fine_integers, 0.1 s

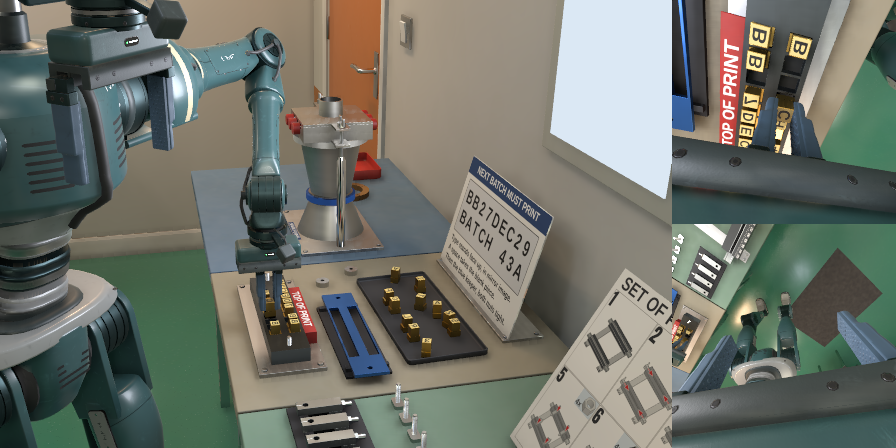R 370 -192 520, 0 0 -100, 0 -100 0, 110. L 183 353 62, 0 1 -100, -76 -65 0, 15. Base. Camera 887 -752 749, -42 82 -38, 89 46 0
36958,-19162,52010,-31412,-4,-7,11000,18282,35270,6201,-28507,13128,95,1499,0,0,0

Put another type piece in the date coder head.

36960,-19162,52007,-31412,-3,-7,11000,18288,35366,5710,-28452,13252,96,0,-5,3,1
